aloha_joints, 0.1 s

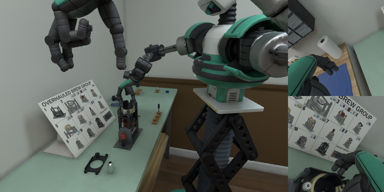R joints 73 39 -88 119 42 -106 115, 419 -118 211, -2 1 -100, 77 -64 -2, 61, tips 12 6 124, 25 82 125, 6 82 125, -10 42 57, -22 41 52. L joints 83 78 -46 95 88 -89 6, 458 416 504, 0 -1 -100, -98 18 0, 80, tips 15 1 124, 24 -94 126, 7 -95 126, -10 -40 66, -22 -39 59. Torso joints 411. Base. Camera 397 722 551, -8 -94 -35, -100 9 -2
[1.442, 1.355, -0.807, 1.663, 1.528, -1.560, 0.108, 0.84, 0.015, 0.001, 0.124, 0.024, -0.094, 0.126, 0.007, -0.095, 0.126, -0.010, -0.040, 0.066, -0.022, -0.039, 0.059, 1.271, 0.684, -1.529, 2.076, 0.736, -1.849, 2.011, 0.63, 0.012, 0.006, 0.124, 0.025, 0.082, 0.125, 0.006, 0.082, 0.125, -0.010, 0.042, 0.057, -0.022, 0.041, 0.052, 0.411, 0.000, 0.000, 0.000]

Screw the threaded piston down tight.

[1.442, 1.355, -0.807, 1.663, 1.529, -1.560, 0.108, 0.84, 0.015, 0.001, 0.124, 0.024, -0.095, 0.126, 0.007, -0.095, 0.126, -0.010, -0.041, 0.066, -0.021, -0.039, 0.059, 1.272, 0.683, -1.529, 2.076, 0.738, -1.849, 2.009, 0.69, 0.015, 0.006, 0.124, 0.025, 0.086, 0.125, 0.006, 0.086, 0.125, -0.010, 0.040, 0.061, -0.021, 0.039, 0.057, 0.411, 0.000, 0.000, 0.000]
